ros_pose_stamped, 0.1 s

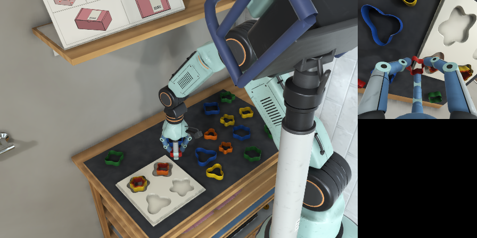R 481 62 944, 0 0 -100, 15 99 0, 32, tips 0 -23 147, 20 12 147, -22 12 147. Base. Camera -254 628 1823, 62 -49 -62, -64 -77 -3
pose: {position: {x: 0.4811, y: 0.0620, z: 0.9441}, orientation: {x: 0.075, y: 0.997, z: 0.000, w: 0.001}}
gripper: {position: 0.0319}
thumb: {thumb_x: 0.0000, thumb_y: -0.0231, thumb_z: 0.1465}
index: {index_x: 0.0205, index_y: 0.0122, index_z: 0.1466}
middle: {middle_x: -0.0216, middle_y: 0.0125, middle_z: 0.1466}
base: {forward: 0.0000, left: 0.0000, turn_left: 0.000}

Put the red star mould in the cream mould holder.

pose: {position: {x: 0.4373, y: 0.0880, z: 0.9420}, orientation: {x: 0.062, y: 0.998, z: 0.004, w: -0.003}}
gripper: {position: 0.0172}
thumb: {thumb_x: 0.0000, thumb_y: -0.0185, thumb_z: 0.1448}
index: {index_x: 0.0161, index_y: 0.0093, index_z: 0.1445}
middle: {middle_x: -0.0162, middle_y: 0.0078, middle_z: 0.1445}
base: {forward: -0.0001, left: 0.0000, turn_left: 0.000}
